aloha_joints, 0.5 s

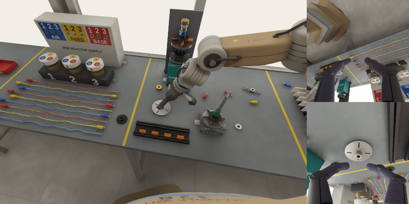R joints 88 32 -106 98 -50 -15 21, 470 -158 57, 32 27 -91, -65 76 0, 38, tips 0 -27 130, 0 27 131. L joints 142 60 -116 129 -75 25 25, 337 309 269, 18 -18 -97, 71 70 0, 33, tips 0 25 146, 0 -25 147. Torso joints 524. Base. Head -14 52. Camera 93 -17 566, 60 -15 -79, -24 -97 0
[2.472, 1.045, -2.020, 2.248, -1.308, 0.434, 0.438, 0.26, 0.000, 0.025, 0.146, 0.000, -0.025, 0.147, 1.537, 0.561, -1.847, 1.706, -0.871, -0.254, 0.364, 0.30, 0.000, -0.027, 0.130, 0.000, 0.027, 0.131, 0.524, 0.000, 0.000, 0.000, -0.245, 0.906]

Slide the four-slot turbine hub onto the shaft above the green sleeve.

[2.472, 1.046, -2.020, 2.248, -1.309, 0.434, 0.439, 0.27, 0.000, 0.025, 0.146, 0.000, -0.025, 0.147, 1.438, 0.507, -1.872, 1.579, -0.777, -0.273, 0.275, 0.30, 0.000, -0.028, 0.131, 0.000, 0.028, 0.131, 0.524, 0.000, 0.000, 0.000, -0.246, 0.903]
